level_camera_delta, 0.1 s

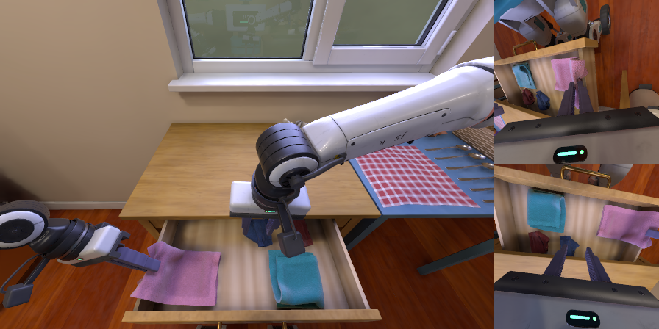R 24 395 179, -8 99 10, -100 -8 -1, 46. L -240 485 123, 47 88 -1, -88 47 0, 9. Base. Head 0 45. Camera 1290, 0 71 71, 100 0 0

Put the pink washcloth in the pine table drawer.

R536482537509500498500 L500500500500500500497 B500500500
